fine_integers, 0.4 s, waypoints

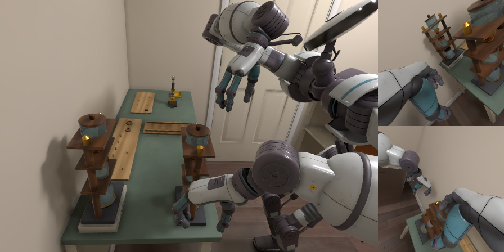R 532 208 418, 0 0 -100, 81 59 0, 80, tips 21 7 153, 34 108 155, 9 108 155. L 645 470 196, 1 1 -100, -97 25 0, 66, tips 21 -15 154, 34 -101 155, 9 -101 154. Base. Camera 745 845 679, -10 -87 -49, -99 7 8
53249,20845,41845,14195,28001,-23,8050,2103,739,15316,3365,10821,15475,882,10838,15466,64523,46997,19602,-19161,24786,29,6566,2144,-1513,15352,3394,-10130,15475,918,-10109,15442,0,0,0

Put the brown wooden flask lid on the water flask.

done
